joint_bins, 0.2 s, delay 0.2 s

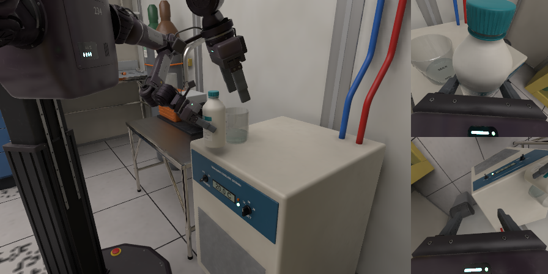R joints 122 27 -110 108 -63 10 150, 504 -27 1070, 29 19 -94, -40 91 6, 81. L joints 52 71 -127 134 70 -47 -135, 399 246 892, 85 4 -53, 5 -100 1, 82. Torso joints 743. Camera 549 -612 1184, -19 91 -36, 98 20 -3

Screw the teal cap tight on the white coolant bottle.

131 132 127 134 130 123 116 188 72 133 184 130 133 132 118 167 126
